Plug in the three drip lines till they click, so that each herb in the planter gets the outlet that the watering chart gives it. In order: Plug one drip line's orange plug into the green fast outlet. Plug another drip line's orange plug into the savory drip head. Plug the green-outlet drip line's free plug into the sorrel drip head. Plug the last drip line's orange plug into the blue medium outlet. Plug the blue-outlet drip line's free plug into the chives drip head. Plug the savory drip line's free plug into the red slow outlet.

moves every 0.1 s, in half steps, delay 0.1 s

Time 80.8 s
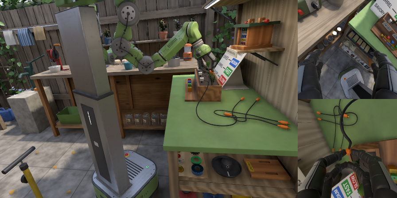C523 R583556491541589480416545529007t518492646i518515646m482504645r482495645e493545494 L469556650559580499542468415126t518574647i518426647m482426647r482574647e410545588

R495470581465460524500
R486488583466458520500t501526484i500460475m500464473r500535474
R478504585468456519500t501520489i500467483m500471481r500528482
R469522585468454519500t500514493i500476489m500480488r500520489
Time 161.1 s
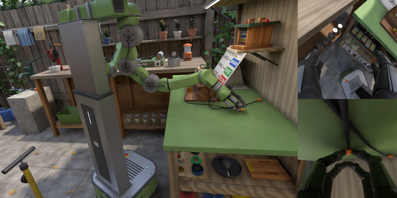C523 R614606450567563460552499586009t518492646i518516646m482504646r482494646e496574488 L469581650559580499542468415126t518574647i518426647m482426647r482574647e410571589

R494482498506504502500t501518491i500471486m500473483r500525485
R493452502515508500500t501518490i500470485r500526484
R491418510527514493500t500519490m500472483
R484406521536518489500
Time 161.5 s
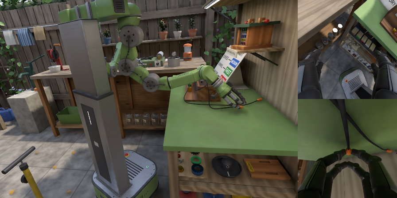C523 R612595452566566465558485580008t518491646i518516646m482504646r482494646e497571488 L469581650559580499542468415126t518574647i518426647m482426647r482574647e411571589

R474400537542522488500
R465402553544526491500
R460406564542526490500
R459414568539526492500
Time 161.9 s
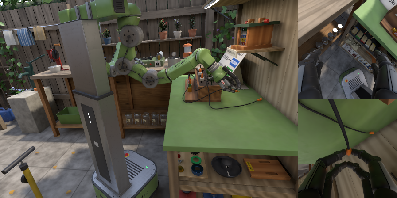C523 R606577462566570473567461563008t518491646i518516646m482503646r482494646e495565489 L469581650559580499542468415126t518574647i518426647m482426647r482574647e410571589

R462418575539526494500e499472512
R464422582536526495500
R469426587536526497500
R472432592538526498500e516468517
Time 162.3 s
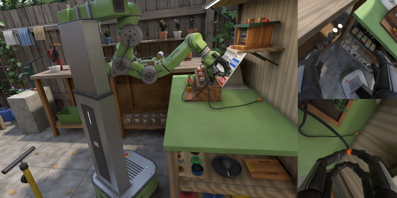C523 R598561479565573479575444536008t518491646i518515646m482503646r482494646e494559492 L469581650559580499542468415126t518574647i518426647m482426647r482574647e410571589

R474438597538528498500e527478522
R477446602537528500500e532480527
R482454609537528500500e533478533
R485466612537530500500e530478537
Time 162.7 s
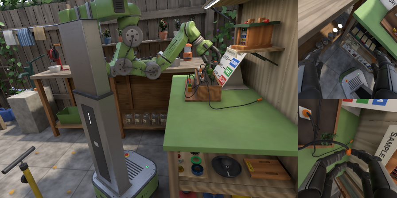C523 R593549504562577487578437499008t518491646i518515646m482503646r482494646e500555498 L469581650559580499542468415126t518574647i518426647m482426647r482574647e411571589

R487476612535530501500e527480540
R489482613535530501500e524480543
R490488615535530499500e517482544
R492494616535530499500
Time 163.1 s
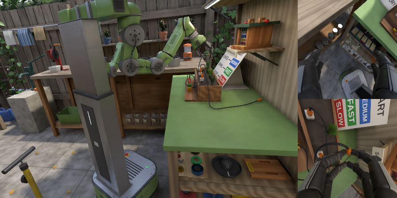C523 R591546526560579492575441470008t518491646i518515646m482503646r482494646e505551507 L469581650559580499542468415126t518574647i518426647m482426647r482574647e410571589

R495500614535530499500
R495506612536530497500
R497514613536532497500
R498520611538532498500
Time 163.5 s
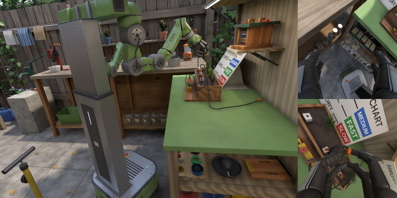C523 R591548551560580498563451440008t518491646i518515646m482503646r482494646e506547516 L469581650559580499542468415126t518574647i518426647m482426647r482574647e410571588

R500526610538532498500
R502534608540532498500
R503544604542532499500
R503552598542532499500
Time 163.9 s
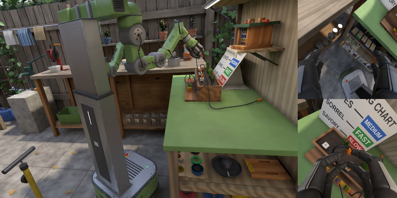C523 R591555575560579506545472415008t518491646i518515646m482503646r482494646e507546525 L469581650559580499542468415126t518574647i518426647m482426647r482574647e410571588

R504558586539532500500
R506558570537528501500
R506554547527520501500
R504546526516510500500
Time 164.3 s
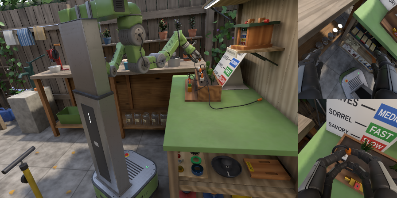C523 R593567591561578512526494404008t518491646i518515646m482503646r482494646e507548530 L469581650559580499542468415126t518574647i518426647m482426647r482574647e410571588

R500528506
R501508498504500499500t501514493i500479491m500480489r500519490
Rt501509496i500486495m500487494r500512495
hold
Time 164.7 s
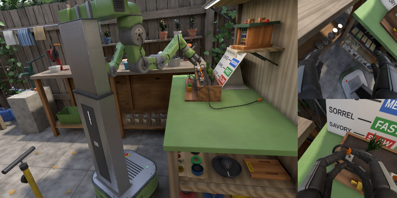C523 R593571592561578514525498403009t519491646i518515646m482504646r482493646e507550529 L469581650559580499542468415126t518574647i518426647m482426647r482574647e410571588

Rr500512494
Rt500510496
R499500498
hold
hold
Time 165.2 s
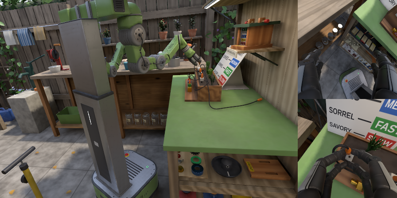C523 R593571592561578514525498403009t519490647i518515647m482504646r482493646e507550529 L469581650559580499542468415126t518574647i518426647m482426647r482574647e410571588

hold
hold
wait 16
R499500496502502501500t500514493i500480491m500481489r500518490
R497504495502504501500t500515492i500478490m500479488r500520489
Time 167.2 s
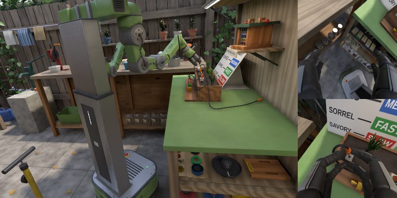C523 R593571592562578514525498403009t519490647i518515647m482504646r482493646e507550529 L469581650559580499542468415126t518574647i518426647m482426647r482574647e410571588

R495508495504506501500
R493512494506508502500
R494510492506508502500t500515493
R495506495504506501500
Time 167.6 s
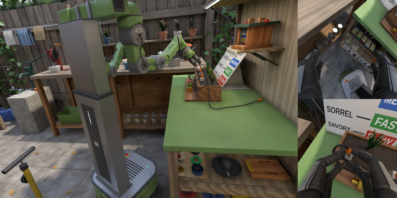C523 R592574592561578513520501402009t519491646i518515646m482504646r482493646e506552528 L469581650559580499542468415126t518574647i518426647m482426647r482574647e410571588

R497502497
hold
hold
hold
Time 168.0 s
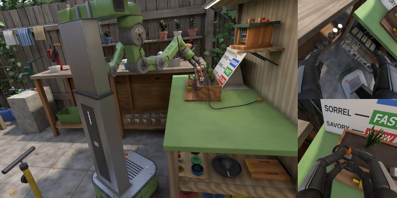C523 R592574591561578513518503402009t519491646i518515646m482504646r482493646e506552528 L469581650559580499542468415126t518574647i518426647m482426647r482574647e410571588

R501502498
R501506498
R499510498
R499512498
R498512499
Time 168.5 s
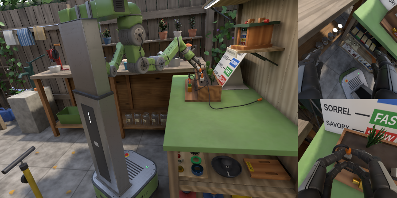C523 R592576591561578513518502402009t519491646i518515646m482504646r482493646e506553528 L469581650559580499542468415126t518574647i518426647m482426647r482574647e410571588

R498512499
R499512498
R499512498t500518491i500474487m500475485r500524486
R501512498t500521489i500469484m500471481r500528483
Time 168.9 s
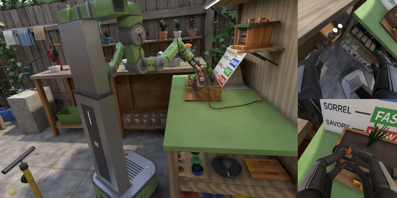C523 R592578591562577513518503402008t519491646i518515646m482503646r482493646e505553527 L469581650560580499542468415126t518574647i518426647m482426647r482574647e410571588

Rt500524486i500466481m500467477r500532479
Rt500527484i500462477m500464473r500535475
Rt500529482i500459474m500461470r500538472
Rt500530481i500457472m500460468r500540470
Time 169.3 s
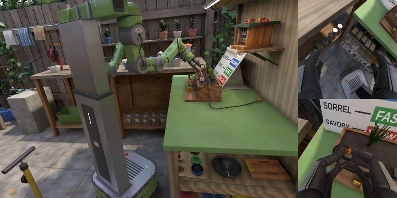C523 R592578591562577513518503402008t519491646i518515646m482503646r482493646e505554527 L469581650560580499542468415126t518574647i518426647m482426647r482574647e410571589

R501510498
R501516498
R501522498
R501528498
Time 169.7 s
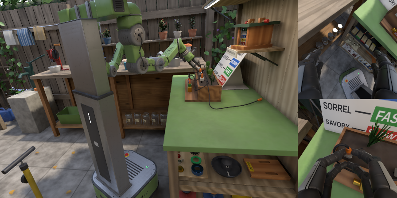C523 R592578591562577514518503402007t519492646i518515646m482503646r482493646e505554527 L469581650560580499542468415126t518574647i518426647m482426647r482574647e410571589

R502532499
R502538499
R504534499
R505536497
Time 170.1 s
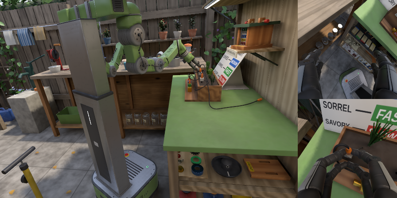C523 R592580592563576514518503402007t519492646i518515646m482503646r482493646e505555527 L469581650560580499542468415126t518574647i518426647m482426647r482574647e410571589

R505536497
hold
R503528497
R503520497
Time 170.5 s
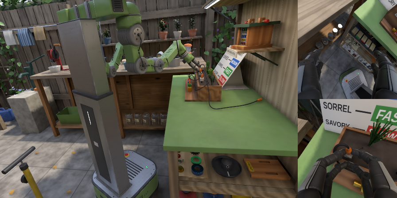C523 R592580592564576514518503402007t519492646i518515646m482503646r482493646e505555527 L468581650560580499542468415126t518574647i518426647m482426647r482574647e410571589

R501512496
R501506496
R501506496
hold
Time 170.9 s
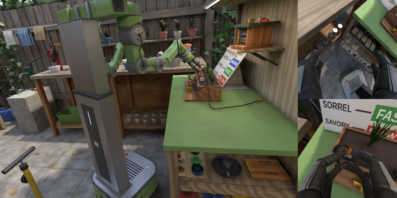C523 R592580591562577513518503402007t519492646i518515646m482503646r482493646e505554527 L469581650560580499542468415126t518574647i518426647m482426647r482574647e410571589

hold
R499504496
R499500496
R499496498
R499492498
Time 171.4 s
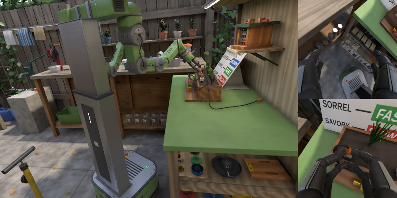C523 R592579591562578513518502402007t519492646i518515646m482503646r482493646e505554527 L469581650559580499542468415126t518574647i518426647m482426647r482574647e410571589

Rt499525485i500464479m500466475r500534477
Rt499519490i500472486m500474483r500526484
R499500496t500522488i500468483m500470480r500530481
R499504498t500525486i500464480m500467476r500534478
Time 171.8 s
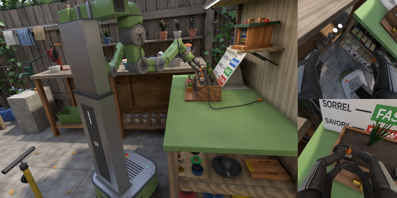C523 R592579591561578513518503402008t518491646i518515646m482503646r482493646e505554527 L469581650559580499542468415126t518574647i518426647m482426647r482574647e410571588

R499506498t500528483i500461476m500463472r500537474
Rt500522487i500467482m500470479r500530480
Rt500516492i500476489m500478487r500522488
Rt500519490i500472486m500474484r500526485
Rt500520489i500470485m500472482r500528483
Rt500513493i500478490m500482488r500519489
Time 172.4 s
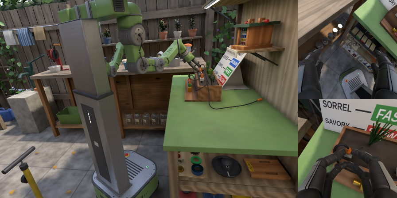C523 R592579591562577513518503402008t519491646i518515646m482503646r482493646e505554527 L469581650560580499542468415126t518574647i518426647m482426647r482574647e410571588

Rt500500498i500493497m500501497r500501497
Rt500490500i500504500m500515500r500488500
Rt500490501i500506501m500516502r500487502
Rt500490501i500506501m500513502r500489502
Rt500493501i500503501
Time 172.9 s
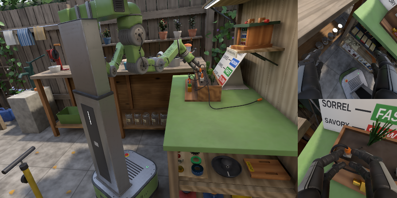C523 R592580591561578513518503402023t519481646i518520646m482518647r482482646e505554527 L469581650559580499542468415126t518574647i518426647m482426647r482574647e410571588

hold
R497496497
R493486496t499498500
R485476496t499499500i500499500
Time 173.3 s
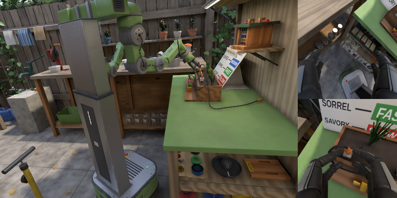C523 R591580591561578513518503402027t519478647i518521647m482520647r482480646e505554527 L469581650559580499542468415126t518574647i518426647m482426647r482574647e410571588

R476462496i500497500m500498500r500501500
R472448490t500506498i500491497m500491497r500508498
R478432475496494499500t501512496i500484494m500484494r500516494
R486416459490488497500t501502500i500503500m500503500r500498500
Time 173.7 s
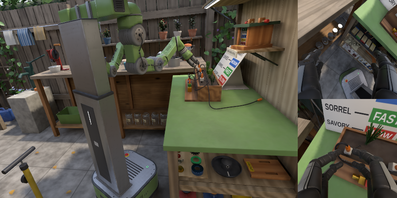C523 R587571590562578514519502402018t518481646i518515645m482515645r482484645e503552526 L469581650559580499542468415126t518574647i518426647m482426647r482574647e410571588

R490412444479476492500t500497502m500508503
R493416434470466488500i500510503r500490503
R496428422464462486500
R498442413462460488500
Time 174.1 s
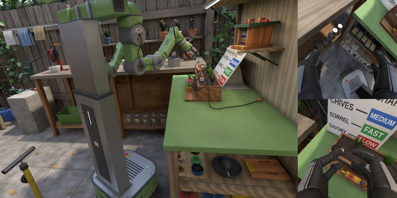C523 R585551575565575514541481411023t518480647i518519646m482519647r482481646e501549521 L469581650560580499542468415126t518574647i518426647m482426647r482574647e410571588

R500458405460458487500m500501500
R503470403460458485500e489518462
R503478403460460485500e491524463 Le501502504
R505484404458460485500
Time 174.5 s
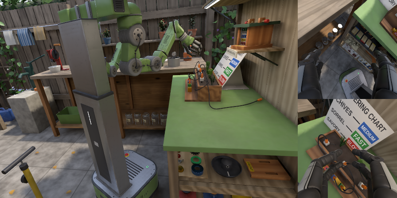C523 R585544558568572513559457432023t518480647i518520646m482520647r482480646e499552512 L469581650559580499542468415126t518574647i518426647m482426647r482574647e410572589

R506490408457462484500
R505494410456462486500
R505496412456462486500
R504500414458464487500
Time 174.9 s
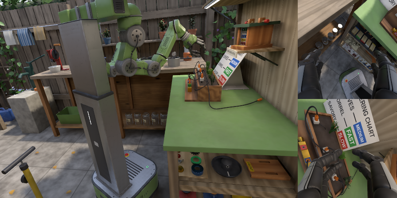C523 R586542539572568512568434469024t518480647i518520646m482520647r482480646e496557504 L469581650559580499542468415126t518574647i518426647m482426647r482574647e410571589

R503504418458464487500
R504504420456464486500
R506508421454464486500
R508512422454466486500
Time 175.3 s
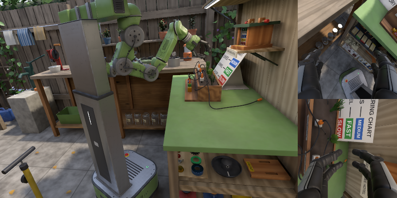C523 R587543522576564512563423510024t518480647i518520646m482520647r482480646e493562497 L469581650560580499542468415126t518574647i518426647m482426647r482574647e410571589

R511514420454466486500
R511518418454466486500
R513522419454468486500
R516526417452468485500
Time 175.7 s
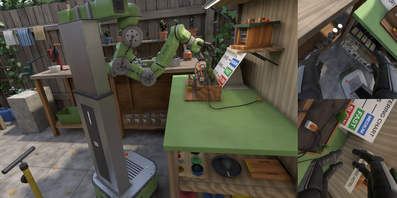C523 R590546504579560511547428551024t518480647i518520646m482520647r482480646e490568493 L469581650560580499542468415126t518574647i518426647m482426647r482574647e410571589

R519530418452468487500
R523534421452470487500
R531542423452470487500
R536548427452470485500
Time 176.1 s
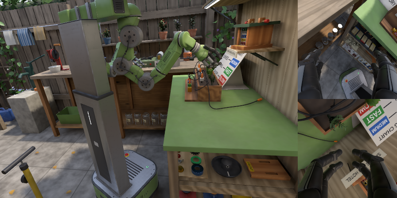C523 R596555486583555510522451584024t518480647i518520646m482520647r482480646e489573489 L469581650560580499542468415126t518574647i518426647m482426647r482574647e410571589

R545554433450470485500
R555560442450472487500
R566568455452474487500
R572570469457478489500
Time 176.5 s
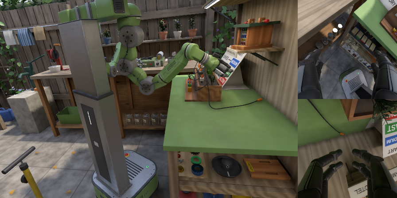C523 R606566474586551510501479598024t518480647i518520646m482520647r482480646e493578486 L469581650560580499542468415126t518574647i518426647m482426647r482574647e410571589

R579570484469484492500
R583566497481490493500
R589564509491496496500
R594562519
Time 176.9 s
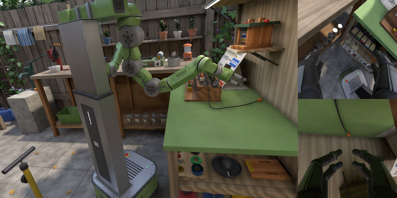C523 R627582471587548510489499599024t518480647i518520646m482520647r482480646e502579484 L469581650559580499542468415126t518574647i518426647m482426647r482574647e410571589

R594556527
R589548532
R573536530
R554524524
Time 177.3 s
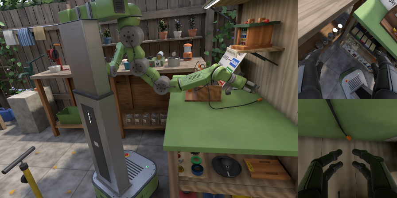C523 R645593476587548510489500599024t518480647i518520646m482520647r482480646e516575484 L469581650559580499542468415126t518574647i518426647m482426647r482574647e410571589

R526510517
hold
R497498505
hold
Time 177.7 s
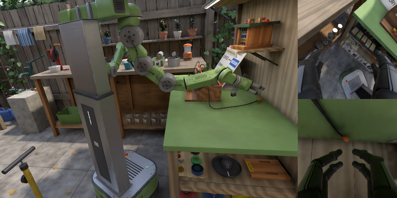C523 R650595478588547509489500599024t518480647i518520646m482520647r482480646e519573485 L469581650559580499542468415126t518574647i518426647m482426647r482574647e410571589

R499498502
hold
R502502501499498502500
R506506500498492506500
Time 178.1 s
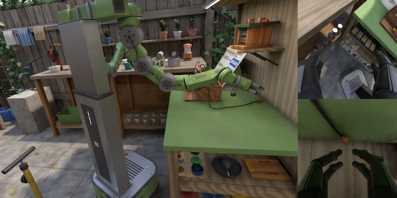C523 R650595478587548509489500599024t518480647i518520646m482520647r482480646e520573485 L469581650559580499542468415126t518574647i518426647m482426647r482574647e410571589

R515514498497484510500
R524522496496476515500
R524526496495476517500
R518526496495484517500
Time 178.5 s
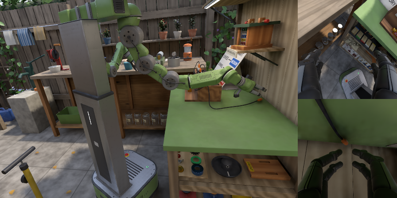C523 R655600478580557521474501597024t518480647i518520646m482520647r482480646e529566481 L469581650559580499542468415126t518574647i518426647m482426647r482574647e410571589

R509526498495492517500
R502522501497496512500
R498518501498500508500
R496512499
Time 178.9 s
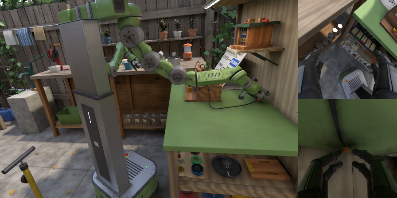C523 R657606478574564523470501596024t518480647i518520646m482520647r482480646e535562480 L469581650559580499542468415126t518574647i518426647m482426647r482574647e410571589

R496510499
hold
hold
Rt500503500i500499501m500497500r500502501
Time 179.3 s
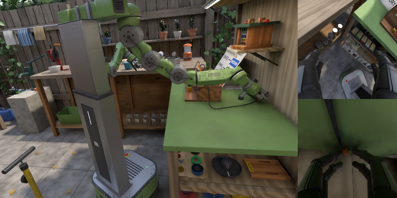C523 R657606478574564522471500596023t518480647i518520646m482520647r482480646e535561480 L469581650560580499542468415126t518574647i518426647m482426647r482574647e410571589

Rt500505500i500496501m500495500r500504501
Rt500505500m500495500r500505500
Rt500505500i500495500m500494500r500506500
R499510498t500505500i500494500m500494500r500506500
